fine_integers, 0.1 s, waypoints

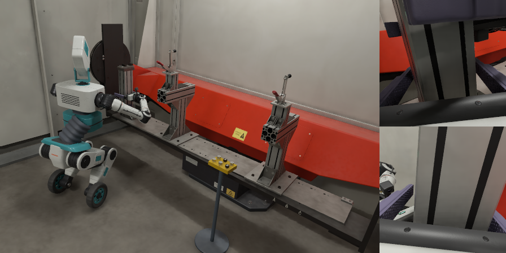R 542 -3 225, 15 99 1, 99 -15 1, 128. L 564 -72 134, 72 -69 3, -69 -73 -1, 128. Base. Camera -1538 -1502 1043, 85 33 -41, 39 -92 7
54213,-289,22456,-13122,-11330,-13274,12800,56385,-7166,13384,17484,-7083,18045,12800,0,0,0

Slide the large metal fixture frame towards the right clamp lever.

51059,657,23151,-12577,-11753,-13193,12800,53292,-9512,14191,16867,-7830,17807,12800,51,6,4
